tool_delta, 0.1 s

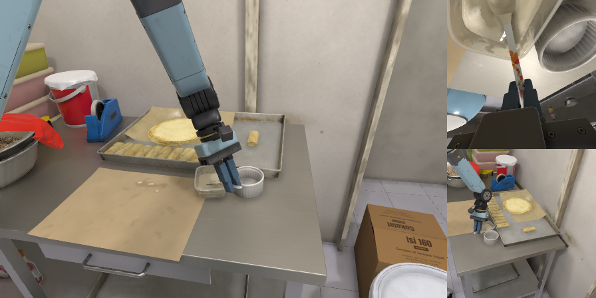R 7 399 514, 32 89 -33, 79 -6 61, 11. Camera 471, -2 50 87, 100 4 0

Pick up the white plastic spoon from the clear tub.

R487500491498484501496
